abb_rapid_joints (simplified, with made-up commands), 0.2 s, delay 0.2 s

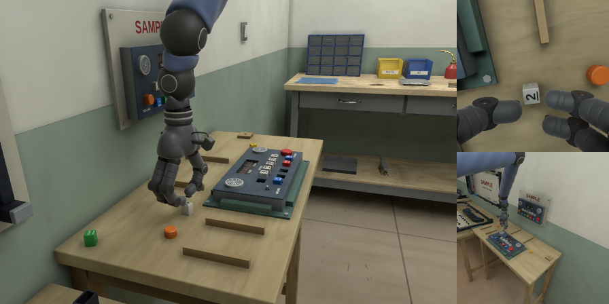R joints -28 112 -21 99 -36 12 107, 498 -810 37, 4 2 -100, 100 1 4, 22, tips 0 -23 159, 15 21 161, -15 21 160. Torso joints 813. Base. Camera 1023 -329 404, -78 -53 -34, -55 83 -2
MoveAbsJ [-27.8,112.0,-20.7,98.9,-35.6,12.4,106.5], v10, fine, tool0;
g_MoveTo 21.9;
Set_thumb [0.0,-23.0,158.8];
Set_index [15.2,21.3,160.6];
Set_middle [-15.2,21.4,160.0];
Set_torso [813.1];
Set_base [0.0,0.0,0.0];

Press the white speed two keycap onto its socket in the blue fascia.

MoveAbsJ [-28.1,111.7,-20.6,99.0,-35.5,11.8,106.6], v30, fine, tool0;
g_MoveTo 21.8;
Set_thumb [0.0,-22.8,158.7];
Set_index [15.2,21.4,160.5];
Set_middle [-15.2,20.9,159.6];
